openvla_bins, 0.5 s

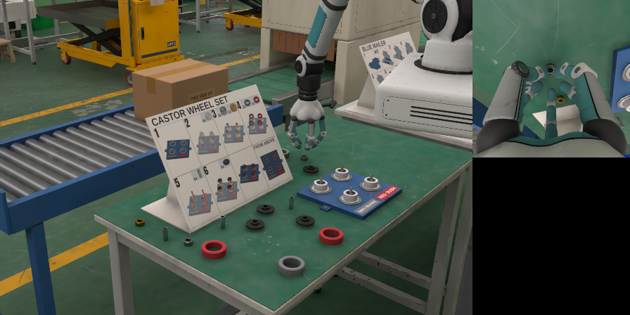R 219 -44 1808, -1 92 39, -44 35 -83, 31, tips 0 -23 145, 21 -7 145, 14 19 145, -14 19 145, -22 -7 145. Base. Camera 722, 1 -92 -39

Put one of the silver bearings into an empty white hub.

128 138 134 128 128 128 56 128 128 128 128 128 128 128 128 128 128 128 128 128 128 128 128 128 128
